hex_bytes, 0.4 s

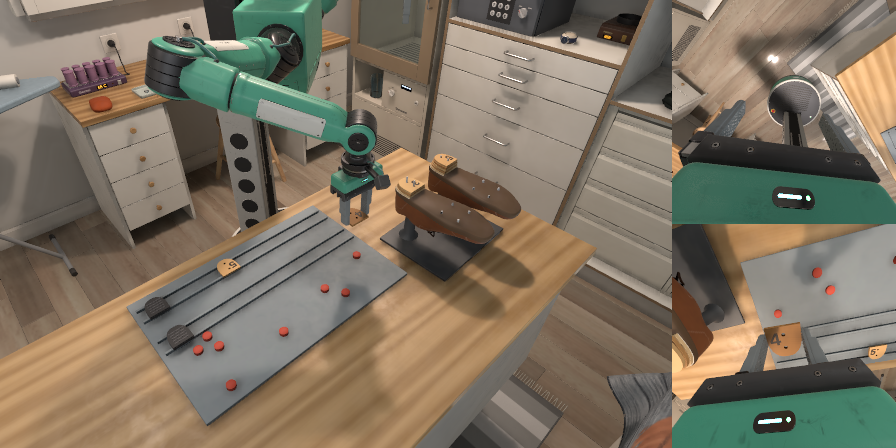R 44 637 771, -1 100 -1, -76 -1 -65, 50. L 232 426 1558, 0 100 0, -12 0 -99, 110. Base. Camera 797, 0 65 76, 100 0 0

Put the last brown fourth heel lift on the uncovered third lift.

7C43AF5F081181078DA39800800800800800800000800800800
